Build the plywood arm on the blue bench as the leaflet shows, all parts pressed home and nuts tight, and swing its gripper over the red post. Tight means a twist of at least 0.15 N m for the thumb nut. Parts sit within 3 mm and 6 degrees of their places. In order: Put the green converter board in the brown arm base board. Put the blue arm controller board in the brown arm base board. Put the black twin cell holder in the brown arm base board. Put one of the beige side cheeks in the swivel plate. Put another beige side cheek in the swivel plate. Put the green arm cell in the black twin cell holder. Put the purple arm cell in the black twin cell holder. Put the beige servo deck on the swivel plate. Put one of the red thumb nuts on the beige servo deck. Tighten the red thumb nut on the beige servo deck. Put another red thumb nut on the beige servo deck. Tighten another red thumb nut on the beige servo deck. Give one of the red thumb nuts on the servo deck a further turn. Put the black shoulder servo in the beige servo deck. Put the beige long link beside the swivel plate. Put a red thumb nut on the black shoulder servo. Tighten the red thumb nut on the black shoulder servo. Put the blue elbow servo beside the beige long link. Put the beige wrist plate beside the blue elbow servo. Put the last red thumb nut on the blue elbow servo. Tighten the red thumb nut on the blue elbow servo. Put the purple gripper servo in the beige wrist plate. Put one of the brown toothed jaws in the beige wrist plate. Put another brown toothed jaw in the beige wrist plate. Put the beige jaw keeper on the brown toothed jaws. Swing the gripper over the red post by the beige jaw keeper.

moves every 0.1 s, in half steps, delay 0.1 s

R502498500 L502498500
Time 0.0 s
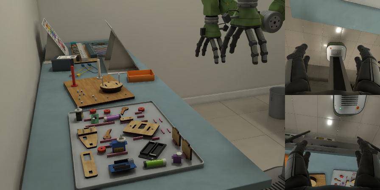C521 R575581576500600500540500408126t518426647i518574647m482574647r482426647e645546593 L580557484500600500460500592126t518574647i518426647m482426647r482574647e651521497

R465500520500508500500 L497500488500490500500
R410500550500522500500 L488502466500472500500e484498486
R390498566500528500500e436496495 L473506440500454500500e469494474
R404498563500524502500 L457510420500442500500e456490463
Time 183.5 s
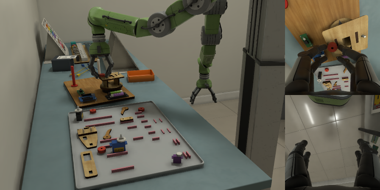C521 R593677680500600500400500495126t518426647i518574647m482574647r482426647e586564622 L451596573501599490600500506024t519519647i518479647m482479647r482521647e520538545

Lt499500500i500501500m500505500r500495500
Lt500498500i500503499m500501500r500499500
Lt500494497i500510496m500507497r500493497
Lt500488495i500518493m500514494r500486494
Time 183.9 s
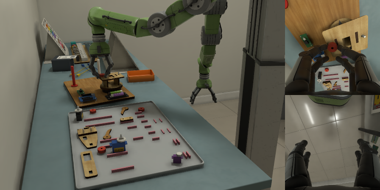C521 R593677680500600500400500495126t518426647i518574647m482574647r482426647e586564622 L451596573501599490600500506022t519518647i518480647m482483647r482517647e520538545

Lt500486494i500522491m500518492r500483492
Lm500513495
Lt500486495r500492497
Lr500493498
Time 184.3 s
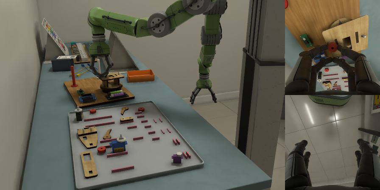C521 R593677680500600500400500495126t518426647i518574647m482574647r482426647e586564622 L451596573501599490600500506019t519517646i518482646m482494642r482506642e520538545

hold
hold
L501498498500512500500
L498498499500534500500t500487495i500519493m500505498r500495498
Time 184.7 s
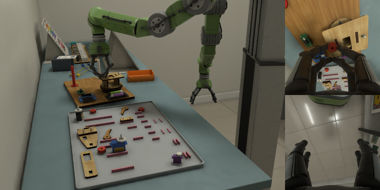C521 R593677680500600500400500495126t518426647i518574647m482574647r482426647e586564622 L451596573501599490600500505018t519517646i518482646m482494642r482506642e520538545

L494498499502564501500t500488495r500496498
L490498502502594501500i500518493m500504498
L488498503500610500500t500489496r500497499
L488498508500616500500i500517494m500503499
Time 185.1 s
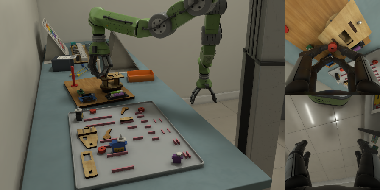C521 R593677680500600500400500495126t518426647i518574647m482574647r482426647e586564622 L449596573495599491589500454019t519517646i518482647m482494643r482506642e521539545

L491498509500616500500
L494498513500616500500
L496498514500616500500i500516494r500497499
L501498513500616500500t500489496m500502499r500498499
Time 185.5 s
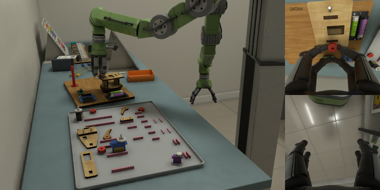C521 R593677680500600500400500495126t518426647i518574647m482574647r482426647e586564622 L447596576490599497523499403019t519517647i518482647m482493643r482506643e522539544

L505498513500616500500t500490496i500515495
L507498514500616500500i500514495r500499499
L510498513500616500500m500501499
L513498510500618500500
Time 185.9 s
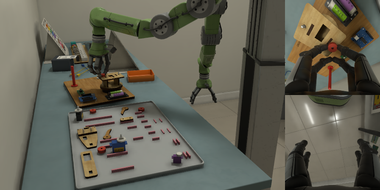C521 R593677680500600500400500495126t518426647i518574647m482574647r482426647e586564622 L447596580491600505442499418019t519517647i518482647m482493643r482507643e522539543

L515498507501616498500
L515498505501616498500t499488496i500516494m500504499r500497499
L517498501500616500500t499488495i500517493m500505498r500496498
L519498497502616501500i500518493r500495498
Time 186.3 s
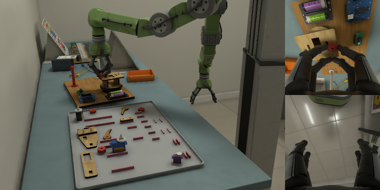C521 R593677680500600500400500495126t518426647i518574647m482574647r482426647e586564622 L450596582499600509400499490019t519517647i518482647m482493643r482507643e521538543

L518498495500616500500i500517493m500504498r500496498
L517498492500618500500t500489496i500517494m500503499r500497499
L516498489500618500500
L513498486500616500500
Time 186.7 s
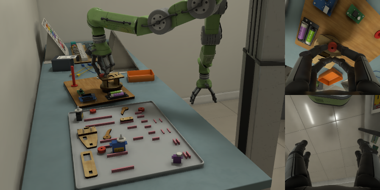C521 R593677680500600500400500495126t518426647i518574647m482574647r482426647e586564622 L454596581506600507427499569019t518517646i518482647m482494643r482507642e520535543

L509498484500616500500
L506498483500616500500i499516494m500502499
L504498482500616500500t500490496i499515494r500498499
L499498482500618500500i499515494
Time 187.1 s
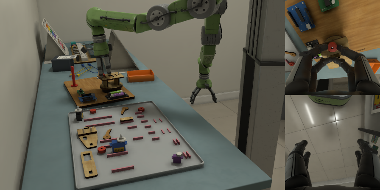C521 R593677680500600500400500495126t518426647i518574647m482574647r482426647e586564622 L455597577509600500503500600019t518517646i518482647m482494643r482507643e519531544

L497500483500618500500i499515494m500501499
L494498484500616500500i499515494
L494498489498590499500
L498498495498546499500t500489496i499517494m500504499r500497499
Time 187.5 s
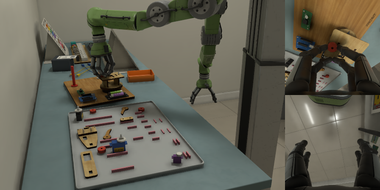C521 R593677680500600500400500495126t518426647i518574647m482574647r482426647e586564622 L454597574506600493577500564019t518517646i518482647m482493643r482507643e519528545

Li499518493m500505498r500496498
Li499518493
Li499518493m500504498
Lt500494498i499509497m500502499r500498499
L503500499t500501500i500501500m500500501r500500501
Li500499500m500499500r500501500
Lt500502500i500499500m500498500r500502500
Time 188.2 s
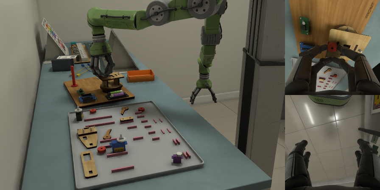C521 R593677680500600500400500495126t518426647i518574647m482574647r482426647e586564622 L453597574506599491583500555021t518517647i518480647m482493643r482507643e519527545

L503498499502486501500t500502500i500498500m500498500r500502500
L504492500502464501500t500503500i500498500m500497500r500503500
L507490503500436500500t500506500i500493500m500488502r500511502
L510494507500408500500i500496500m500486503r500513503
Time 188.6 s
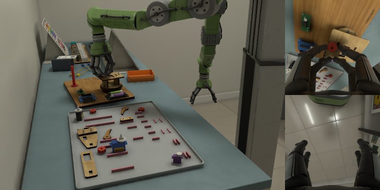C521 R593677680500600500400500495126t518426647i518574647m482574647r482426647e586564622 L454596574507600493572500569026t518520647i518478647m482491643r482510643e519527545

L509496510500390500500m500487503r500512503
L508498512500384500500r500508502
L502498514500384500500m500496501r500505501
L501500513500384500500
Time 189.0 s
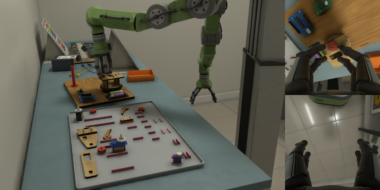C521 R593677680500600500400500495126t518426647i518574647m482574647r482426647e586564622 L455595577510600500501500600034t518525647i518474647m482477646r482523646e519530544

L496498514502384501500
L495498511501384503500m500499500
L491500509500384500500
L489500506500384500500
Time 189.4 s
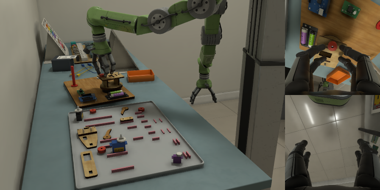C521 R593677680500600500400500495126t518426647i518574647m482574647r482426647e586564622 L454595581506600507425499567034t518525647i518474647m482476646r482525646e520534543

L485498504500384500500
L487498501500384500500
L486498496501384503500
L488498492501384503500
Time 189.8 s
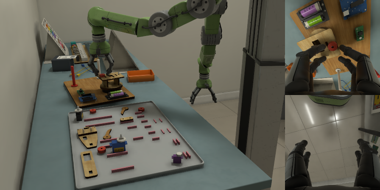C521 R593677680500600500400500495126t518426647i518574647m482574647r482426647e586564622 L450595582498600509401500488034t518525647i518474647m482475646r482525646e521537543

L489498491500384500500
L490498489500384500500
L490500487500384500500
L494500484500384500500
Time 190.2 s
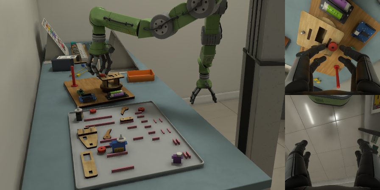C521 R593677680500600500400500495126t518426647i518574647m482574647r482426647e586564622 L447596580491600505444499417034t518525647i518474647m482475646r482525646e522539543

L497496483502384501500
L504498482500384500500
L506498481500384500500
L507498484499384502500
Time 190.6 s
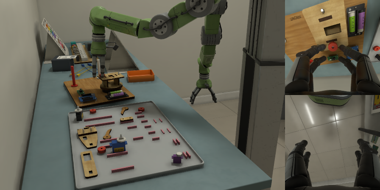C521 R593677680500600500400500495126t518426647i518574647m482574647r482426647e586564622 L447595576491600497525499403034t518525647i518474647m482475646r482525646e522540544

L511500485499384502500
L515502487500384500500
L516504489500384500500
L514502493500384500500
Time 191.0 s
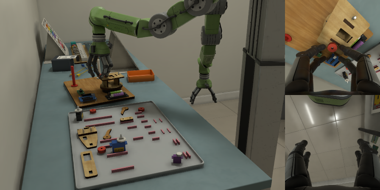C521 R593677680500600500400500495126t518426647i518574647m482574647r482426647e586564622 L449596574496599491589500455034t518525647i518474647m482475646r482525646e521539545

L515502496500410500500
L508498497500454500500
hold
hold
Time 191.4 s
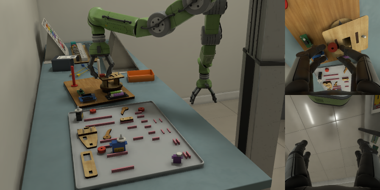C521 R593677680500600500400500495126t518426647i518574647m482574647r482426647e586564622 L451596573501599490600500506034t518525647i518474647m482475646r482525646e520538545

hold
Lt500495500i500506499m500505500r500495500
Lm500510500r500490500
Lt500495500i500506499m500505500r500495500
Lt500495500i500505500m500505500r500495500
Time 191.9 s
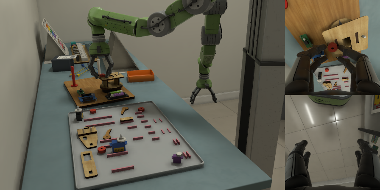C521 R593677680500600500400500495126t518426647i518574647m482574647r482426647e586564622 L451596573501599490600499506027t518521647i518478647m482479647r482521646e519538545

Lt500495500i500504500m500503500r500497500
Li500504500
Lt500497499i500504499m500504499r500496499
Lt500492496i500512495m500511495r500489495
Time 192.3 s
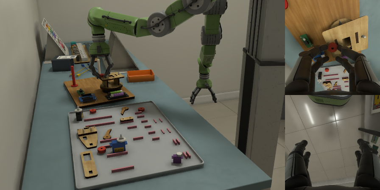C521 R593677680500600500400500495126t518426647i518574647m482574647r482426647e586564622 L451596573501599490600499505020t518518647i518481647m482484647r482516646e519538545

Lt500487494i500518492m500516492r500484492
Lt500488495i500517493m500513494r500487494
Lt500488495i500518493m500508497r500492497
Lm500507497
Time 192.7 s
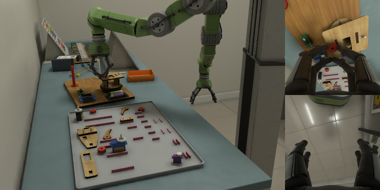C521 R593677680500600500400500495126t518426647i518574647m482574647r482426647e586564622 L451597573501599490600499505018t518517646i518483646m482494642r482506642e519538545

Lr500493497
hold
L501498498502512501500
L497498497502534501500
L495498498500564500500
L491498500499590502500
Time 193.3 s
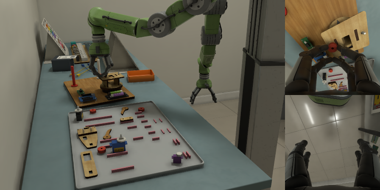C521 R593677680500600500400500495126t518426647i518574647m482574647r482426647e586564622 L450597573499600490599500488018t518517646i518483646m482494642r482506642e520538545

L489498504500606500500
L490498507500612500500
L494498508500612500500
L495498511500612500500
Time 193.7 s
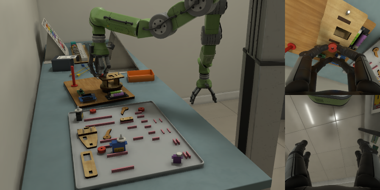C521 R593677680500600500400500495126t518426647i518574647m482574647r482426647e586564622 L448597575492599493563499422018t518517646i518483646m482494642r482506642e521539545

L497498512500612500500
L501498512500612500500
L506498511500612500500
L508498512501612498500
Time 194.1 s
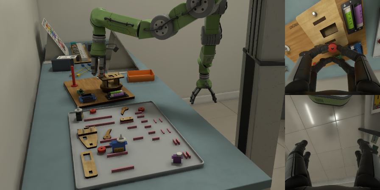C521 R593677680500600500400500495126t518426647i518574647m482574647r482426647e586564622 L447597578489599500486499401018t518516646i518483646m482494642r482506642e522540544

L510500511501612498500
L512498508500612500500
L515498505500612500500
L516498503500612500500
